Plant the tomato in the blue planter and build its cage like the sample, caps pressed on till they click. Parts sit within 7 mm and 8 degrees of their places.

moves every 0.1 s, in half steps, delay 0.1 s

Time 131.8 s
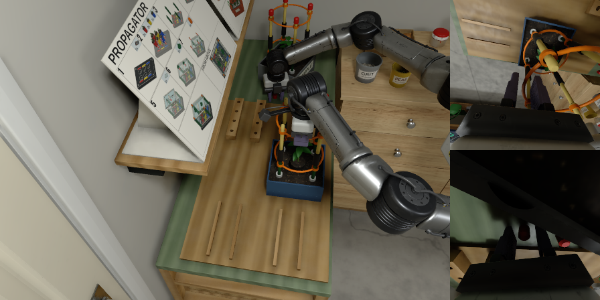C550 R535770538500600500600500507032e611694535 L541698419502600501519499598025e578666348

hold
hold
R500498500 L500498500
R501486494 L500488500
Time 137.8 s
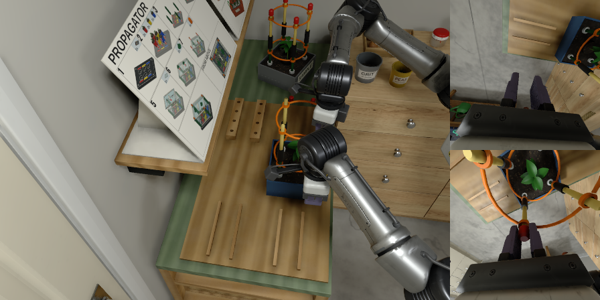C550 R556693421500600500545500589018e586652497 L541692369502600501519499598025e584666303

hold
hold
hold
hold
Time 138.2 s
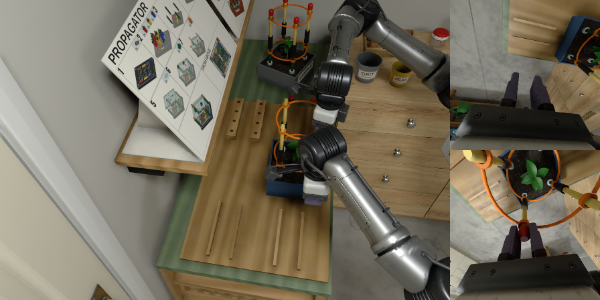C550 R556693421500600500545500589024e586652497 L541692369502600501519499598025e584666303

hold
hold
R500498500
R500482500
R499466503500500500504
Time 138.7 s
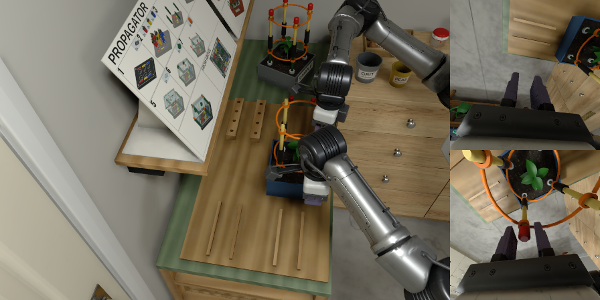C550 R556693421500600500545500589034e586652497 L541692369502600501519499598025e584666303

R498458518500506500500
R498458540500514500500
R497466572500522500500e536492548
R499482597500526500500e546504566
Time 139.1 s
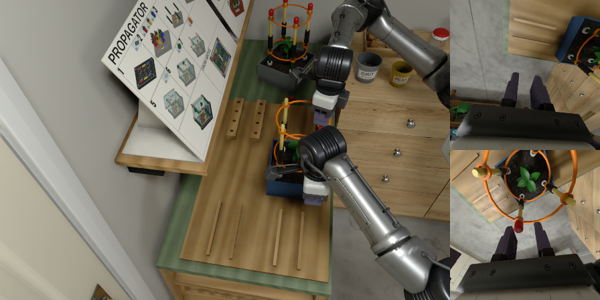C550 R555684427500600500551500586035e589650499 L541692369502600501519499598025e584666303

R501500607500530500500e549518575
R504518608500530500500
R508532603500528500500
R510544599502528499500
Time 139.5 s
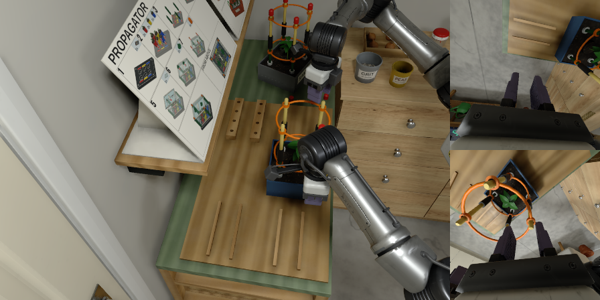C550 R556686453500600500570501571038e602656519 L541692369502600501519499598025e584666303

R512554595502528499500
R514560591500528500500
R517566587500528500500e558546555
R516570583500528500500
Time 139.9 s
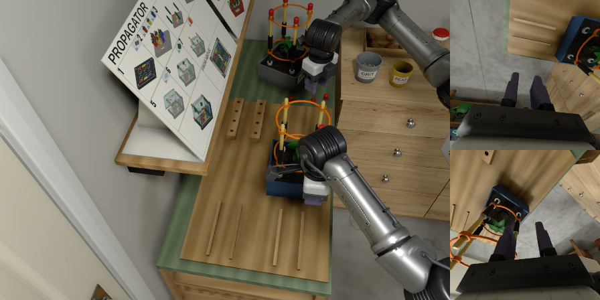C550 R558697471500600500582500557038e610664529 L541692369502600501519499598025e584666303

R518574579500528500500
R519576576502528499500
R519578573502528499500
R518580572500530500500
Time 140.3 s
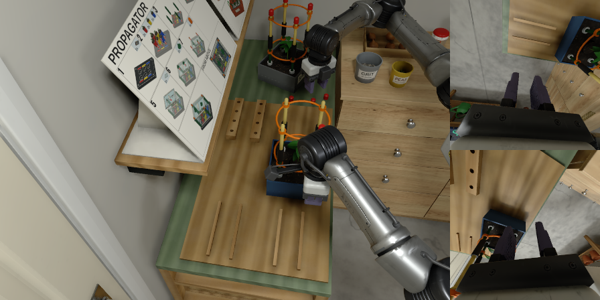C550 R562713488500600500592500538038e623675539 L541692369502600501519499598025e584666303

R518580572500530500500
R518582572501530502500
R517582570501530502500
R517582570500530500500
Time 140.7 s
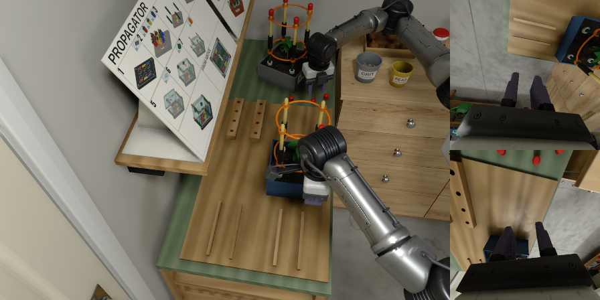C550 R566731503500600500599500516038e635686545 L541692369502600501519499598025e584666303

R517582570500530500500
R517582570500530500500
R517582570500528500500
R517578566500526500500
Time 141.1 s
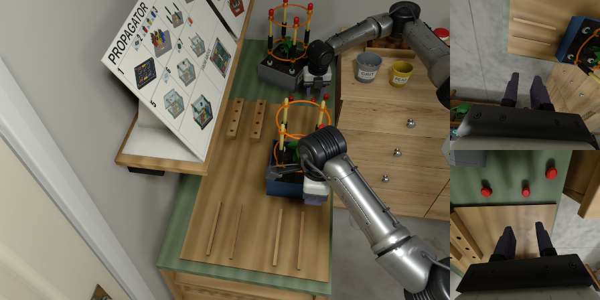C550 R570749519500600500600500493038e645693547 L541692369502600501519499598025e584666303

R511560550501518502500
R508540533501512502500
R503518515
R501506504
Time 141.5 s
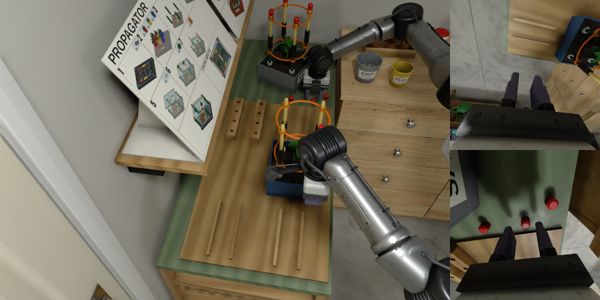C550 R573761529500600500598500481038e650695548 L541692369502600501519499598025e584666303

hold
hold
R502516499501500497500
R502532499
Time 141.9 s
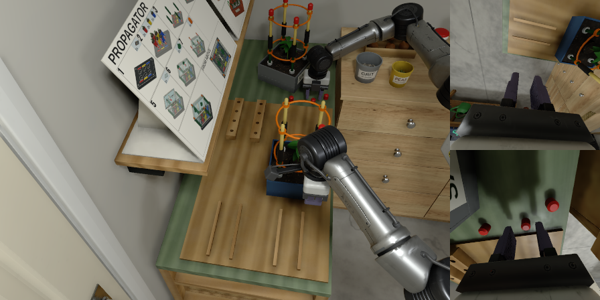C550 R573763529500600500598500481038e649695548 L541692369502600501519499598025e584666303

R502538499
R502534499
R502520499
hold
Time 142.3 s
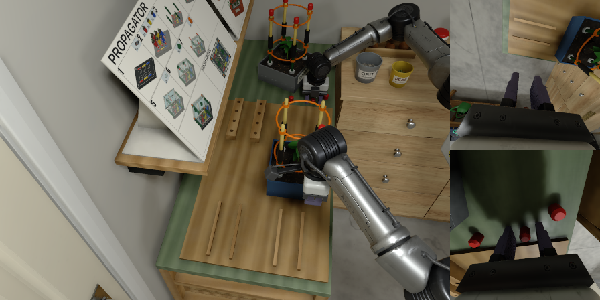C550 R573769528501600500598499481038e647695547 L541692369502600501519499598025e584666303

hold
R499500503500500500462
hold
R500500500
hold
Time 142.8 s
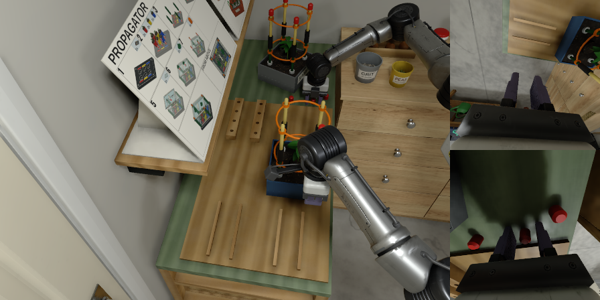C550 R573770529501600500598499481032e647695547 L541692369502600501519499598025e584666303

hold
hold
R500498500
R499486496
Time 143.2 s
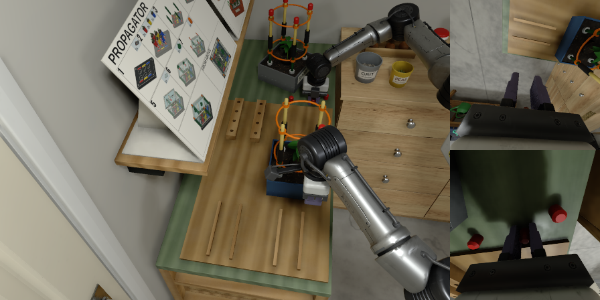C550 R573770529501600500598499481018e647695547 L541692369502600501519499598025e584666303

R495470489500496500500
R487448470500488500500
R481428450500482500500
R478418438500478500500
